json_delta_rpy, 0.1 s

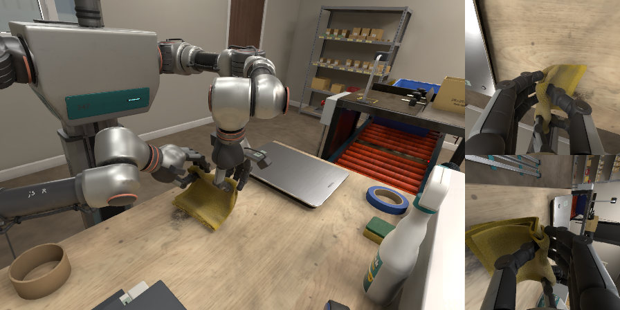R 494 46 98, 2 85 -53, -3 53 85, 8, tips 0 -11 145, 23 12 146, 0 14 148, -23 11 148. L 598 63 106, -11 23 -97, 6 -97 -24, 10, tips 0 13 146, 23 -7 146, 0 -14 148, -23 -9 147. Camera 912 -320 445, -56 68 -46, 74 67 8

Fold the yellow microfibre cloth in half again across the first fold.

{"right": {"position": {"x": -0.3, "y": 6.0, "z": -3.7}, "rotation": {"roll": -2.9, "pitch": 0.0, "yaw": 0.0}, "grip": 0.00}, "left": {"position": {"x": -0.1, "y": 5.2, "z": -3.9}, "rotation": {"roll": -1.8, "pitch": -0.3, "yaw": 0.0}, "grip": 0.00}}
